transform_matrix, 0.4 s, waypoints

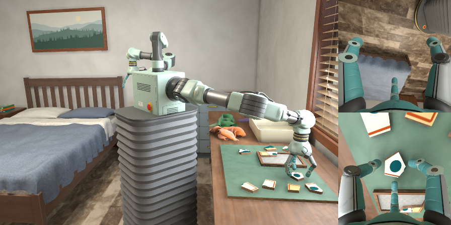R 347 -630 40, 0 1 -100, -30 95 1, 68, tips 0 -42 147, 37 21 147, -37 21 146. L 164 587 324, 0 0 -100, 0 -100 0, 142, tips 0 82 147, 71 -41 147, -71 -41 147. Base. Camera -708 -1206 584, 54 81 -23, 83 -56 -3
right matrix: -0.954 -0.301 0.000 0.347 -0.301 0.954 0.006 -0.630 -0.002 0.006 -1.000 0.040; gripper: 0.068; thumb: 0.000 -0.042 0.147; index: 0.037 0.021 0.147; middle: -0.037 0.021 0.146
left matrix: 1.000 0.000 -0.002 0.164 0.000 -1.000 -0.001 0.587 -0.002 0.001 -1.000 0.324; gripper: 0.142; thumb: 0.000 0.082 0.147; index: 0.071 -0.041 0.147; middle: -0.071 -0.041 0.147
base: 0.000 0.000 0.000

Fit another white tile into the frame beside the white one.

right matrix: -0.954 -0.301 0.001 0.348 -0.301 0.954 0.007 -0.629 -0.003 0.006 -1.000 0.028; gripper: 0.055; thumb: 0.000 -0.034 0.147; index: 0.030 0.017 0.147; middle: -0.031 0.018 0.146
left matrix: 1.000 0.000 -0.001 0.165 0.000 -1.000 -0.001 0.586 -0.001 0.001 -1.000 0.324
